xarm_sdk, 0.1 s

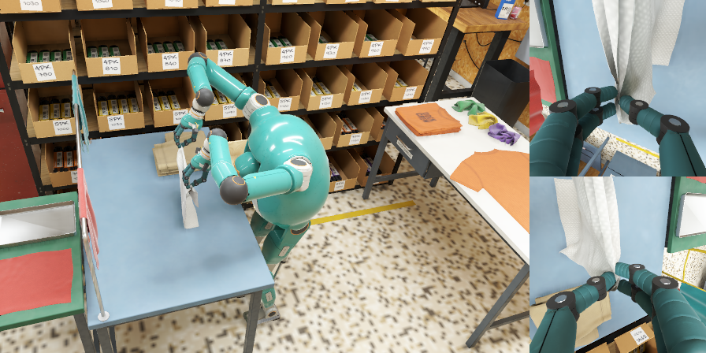R 400 -136 1123, 43 -1 -90, 90 -1 43, 0, tips 0 -11 145, 12 3 147, -12 5 147. L 403 59 1067, 44 0 -90, -90 2 -44, 1, tips 0 10 145, 12 -8 146, -12 -7 147. Base. Camera 682 1374 2279, -31 -69 -65, -94 33 10
right.set_servo_cartesian([399.9, -136.1, 1122.5, 154.3, -0.1, 89.1])
right.set_gripper_position(0)
right.move_thumb(0.0, -10.6, 145.4)
right.move_index(11.5, 3.0, 146.6)
right.move_middle(-11.5, 5.5, 146.8)
left.set_servo_cartesian([403.3, 58.6, 1067.3, -153.6, 0.5, -91.3])
left.set_gripper_position(4)
left.move_thumb(0.0, 9.9, 144.7)
left.move_index(11.5, -8.4, 145.9)
left.move_middle(-11.5, -7.2, 147.4)
base.move(0.0, 0.0, 0.0)

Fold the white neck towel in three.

right.set_servo_cartesian([422.1, -136.6, 1102.6, 153.4, 0.2, 89.1])
right.set_gripper_position(2)
right.move_thumb(0.0, 15.4, 130.8)
right.move_index(11.5, -17.6, 135.0)
right.move_middle(-11.5, -14.9, 135.6)
left.set_servo_cartesian([425.4, 59.1, 1047.3, -153.3, 0.6, -91.5])
left.set_gripper_position(0)
left.move_thumb(0.0, -14.4, 130.7)
left.move_index(11.5, 10.0, 136.6)
left.move_middle(-11.5, 14.5, 135.9)
